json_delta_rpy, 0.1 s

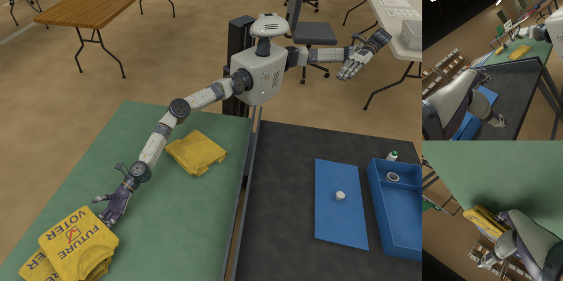R 250 -1063 884, 22 -90 37, 9 -35 -93, 96, tips 15 -12 123, 21 105 124, 4 107 125, -13 107 121, -28 105 102. L 450 121 1069, -1 -39 -92, 3 92 -39, 96, tips 15 12 123, 21 -104 125, 4 -107 126, -12 -107 122, -28 -105 102. Camera 908 -1055 1769, -54 44 -71, 64 77 0

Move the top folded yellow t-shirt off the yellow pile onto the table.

{"right": {"position": {"x": 0.4, "y": -2.3, "z": -0.3}}}
